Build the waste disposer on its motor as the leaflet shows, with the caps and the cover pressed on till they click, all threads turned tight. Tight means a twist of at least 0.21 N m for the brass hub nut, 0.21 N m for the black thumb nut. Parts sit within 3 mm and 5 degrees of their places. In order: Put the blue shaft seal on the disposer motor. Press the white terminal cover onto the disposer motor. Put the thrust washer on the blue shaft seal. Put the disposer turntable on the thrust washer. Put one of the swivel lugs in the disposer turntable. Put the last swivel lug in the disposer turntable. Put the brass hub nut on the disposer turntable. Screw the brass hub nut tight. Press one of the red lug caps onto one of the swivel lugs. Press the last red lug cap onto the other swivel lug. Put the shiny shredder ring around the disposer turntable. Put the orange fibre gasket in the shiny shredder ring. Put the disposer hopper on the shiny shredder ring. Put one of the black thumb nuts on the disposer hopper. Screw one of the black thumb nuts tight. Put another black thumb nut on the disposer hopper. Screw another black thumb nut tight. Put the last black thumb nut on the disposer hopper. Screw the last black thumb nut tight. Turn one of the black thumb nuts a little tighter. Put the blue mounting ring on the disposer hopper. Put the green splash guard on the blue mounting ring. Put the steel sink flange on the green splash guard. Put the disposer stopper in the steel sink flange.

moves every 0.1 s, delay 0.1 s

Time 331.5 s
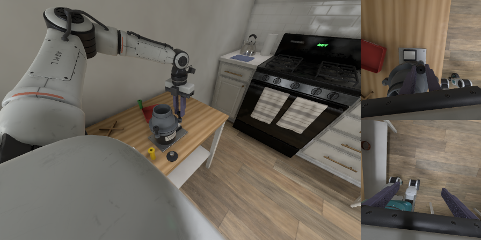C542 R582552237500600500571500429128e609496167 L503597373500600500576500435026e440507339 E545542

L500500500501552500500
L500500500501552501500
L500500500500552501500
L500500500500552500500
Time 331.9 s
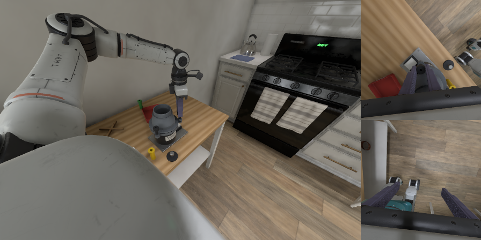C542 R582552237500600500571500429128e609496167 L503597373500600500507500400026e439510340 E545542

L500500500500552500500
L501500500500552500500
L501499500500552500500e500499500
L500499500500553500500
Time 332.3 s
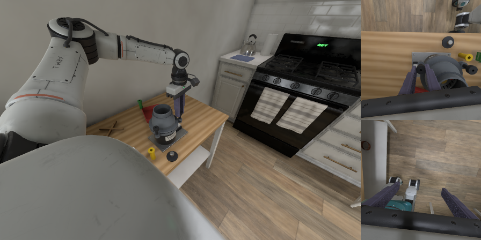C542 R582552237500600500571500429128e609496167 L503597373500600500434500425026e438511340 E545542

L500499500500553500500
L500499500500552500500
L500499500500552500500e501497499
L500499500501552500500
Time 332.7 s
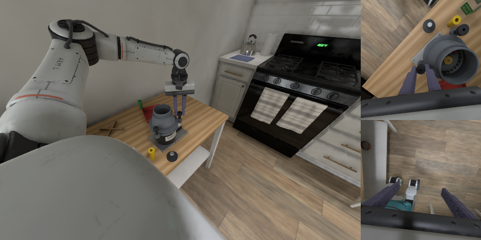C542 R582552237500600500571500429128e609496167 L503597373500600500400500496026e438512340 E545542

L500499500501552500500
L500499500500548500500
L500499500500530501500
hold
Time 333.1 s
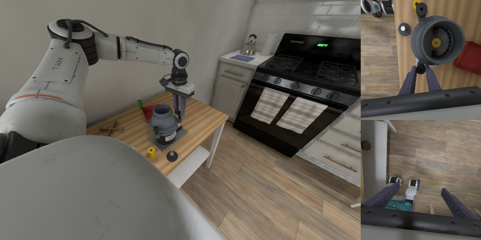C542 R582552237500600500571500429128e609496167 L503597373500600500422500563026e438512340 E545542

hold
L500499500500500500500
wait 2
L500499500500500500510
L500499500500500500509
hold
